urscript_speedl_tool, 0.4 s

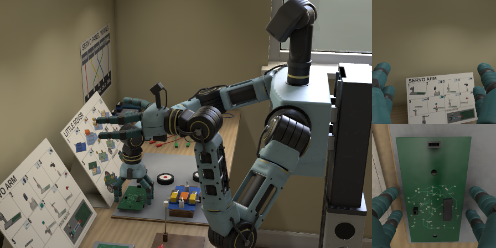R -170 951 1716, 1 100 0, 99 -1 -16, 93, tips 19 -55 131, 19 55 131, -19 55 131, -19 -55 131. L -161 495 1275, -93 7 37, 37 -3 93, 112, tips 19 66 131, 19 -66 131, -19 -66 131, -19 66 131. Base. Camera 980, 0 37 93, 100 0 0

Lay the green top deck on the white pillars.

speedl(in_tool([0.000, 0.000, 0.000, 0.00, 0.00, 0.00]), a=5) # right
rq_move(65) # right
set_thumb([0.000, 0.015, -0.001]) # right
set_index([0.000, -0.011, 0.000]) # right
set_middle([0.000, -0.012, 0.001]) # right
set_ring([0.000, 0.018, 0.000]) # right
speedl(in_tool([0.000, 0.000, 0.000, 0.00, 0.00, 0.00]), a=5) # left
rq_move(0) # left
set_thumb([0.000, 0.000, 0.000]) # left
set_index([0.000, 0.000, 0.000]) # left
set_middle([0.000, 0.000, 0.000]) # left
set_ring([0.000, 0.000, 0.000]) # left
set_base([0.000, 0.000, 0.000])
